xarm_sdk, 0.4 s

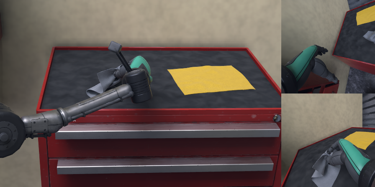R 645 -237 1024, 13 86 -50, 97 0 26, 0, tips 15 41 124, 16 57 125, 7 44 69, -10 41 61, -22 40 55. L 559 87 1224, 0 0 -100, -100 0 0, 96, tips 15 12 123, 21 -106 124, 4 -106 125, -13 -107 122, -28 -104 102. Camera -220 -1036 1541, 69 57 -44, 65 -76 3
right.set_servo_cartesian([644.7, -236.8, 1023.6, 152.6, -55.7, 113.4])
right.set_gripper_position(0)
right.move_thumb(14.8, 40.8, 124.0)
right.move_index(15.9, 57.3, 125.2)
right.move_middle(6.6, 44.0, 68.5)
right.move_ring(-10.2, 41.0, 60.7)
right.move_little(-21.8, 39.6, 54.9)
left.set_servo_cartesian([559.1, 86.8, 1224.2, 180.0, 0.0, -90.0])
left.set_gripper_position(850)
left.move_thumb(15.0, 12.0, 123.1)
left.move_index(21.1, -105.6, 124.2)
left.move_middle(4.0, -106.2, 125.3)
left.move_ring(-12.6, -106.9, 121.5)
left.move_little(-28.1, -104.4, 102.2)

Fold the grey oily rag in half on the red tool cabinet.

right.set_servo_cartesian([644.7, -245.5, 1013.1, 135.6, -60.5, 130.5])
right.move_thumb(15.0, 43.8, 123.1)
right.move_index(16.2, 54.3, 124.2)
right.move_middle(6.6, 44.1, 68.9)
right.move_ring(-10.4, 41.5, 60.4)
right.move_little(-21.4, 39.9, 54.6)
left.set_servo_cartesian([559.4, 87.2, 1224.0, 180.0, 0.0, -90.1])
